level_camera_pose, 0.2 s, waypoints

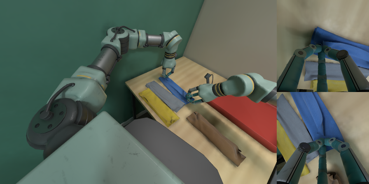R 296 442 330, -36 84 41, 70 53 -48, 0, tips 0 -2 147, 5 7 147, -9 4 143. L 198 440 514, 9 100 0, 98 -9 -20, 0, tips 0 4 148, 8 -6 147, -4 -6 146. Base. Camera 482, 0 77 64, 100 0 0
R574610332464584541570553452000t500500500i500500500m500500500 L550610378509600500598491480000t500500500i500500500m500500500 B500500500

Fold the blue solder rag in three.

R573611332464584541570553452001t500512493i486488490m506498497 L548611378507600501595493469003t500486492i485510490m513510491
